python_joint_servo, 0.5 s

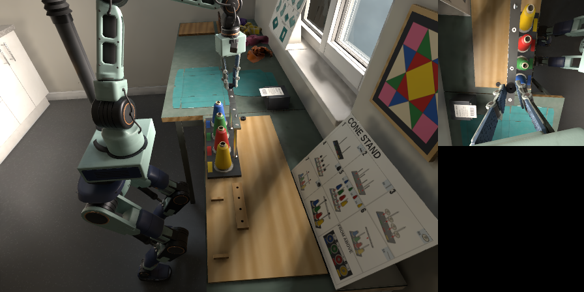R joints -77 21 -66 98 20 74 -102, 436 185 259, 0 0 -100, -95 -31 0, 25. Torso joints 276. Base. Camera 352 -696 727, 2 74 -67, 100 -6 -3
arm.servo_j([-1.347, 0.373, -1.158, 1.703, 0.352, 1.295, -1.772])
arm.gripper.move(0.025)
torso.move(0.276)
base.move(0.000, 0.000, 0.000)

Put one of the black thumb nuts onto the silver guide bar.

arm.servo_j([-1.354, 0.393, -1.174, 1.720, 0.376, 1.279, -1.791])
arm.gripper.move(0.018)
